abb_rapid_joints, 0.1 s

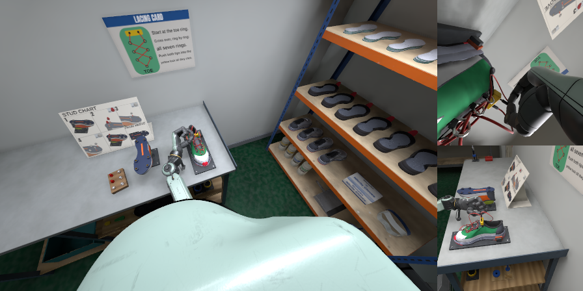R joints -2 6 88 -101 -42 6, 673 -178 176, 22 -96 14, 97 24 11, 0, tips 20 49 130, 25 64 131, 8 53 84, -13 49 74. Torso joints 712. Base. Camera 93 -35 822, 51 -28 -81, -48 -88 0
MoveAbsJ [-2.2,5.8,87.7,-101.4,-42.0,6.0], vmax, fine, tool0;
g_MoveTo 0.0;
Set_thumb [20.3,48.7,129.6];
Set_index [25.0,63.6,131.1];
Set_middle [7.8,52.8,83.8];
Set_ring [-13.4,49.0,74.4];
Set_torso [711.6];
Set_base [0.0,0.0,0.0];

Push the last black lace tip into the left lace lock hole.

MoveAbsJ [-2.2,5.9,87.1,-101.8,-42.0,6.7], vmax, fine, tool0;
Set_thumb [23.1,53.8,126.8];
Set_index [26.1,58.4,128.5];
Set_middle [7.7,52.9,83.8];
Set_ring [-13.4,49.0,74.3];
